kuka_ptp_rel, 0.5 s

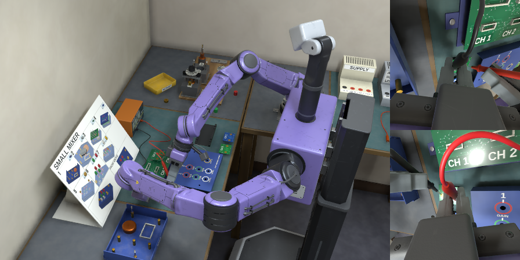R joints 121 -13 66 76 -42 -56 89, 446 229 67, 16 36 -92, 12 -93 -34, 10. L joints 132 64 39 95 -13 -94 38, 469 309 51, -18 -49 -85, -1 -86 50, 10. Torso joints 603. Base. Camera -6 1286 1246, 25 -73 -64, -94 -35 3

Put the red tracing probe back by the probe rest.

R: PTP_REL {A1 2.35, A2 1.47, A3 1.96, A4 -0.02, A5 3.24, A6 -3.54, A7 -0.19}
R: GRIP(0.0)
L: PTP_REL {A1 2.57, A2 -0.17, A3 -0.03, A4 -0.01, A5 1.87, A6 -2.66, A7 2.30}
L: GRIP(0.5)
